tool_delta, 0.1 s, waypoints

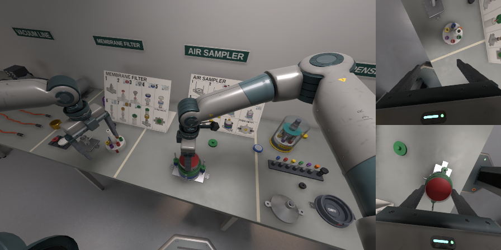R 6 556 330, 0 100 0, -9 0 -100, 87. L -350 499 360, 0 100 0, 50 0 87, 120. Base. Camera 677, 0 73 69, 100 0 0

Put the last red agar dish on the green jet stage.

R500500509500500500497 L500500500500500499500 B500501500
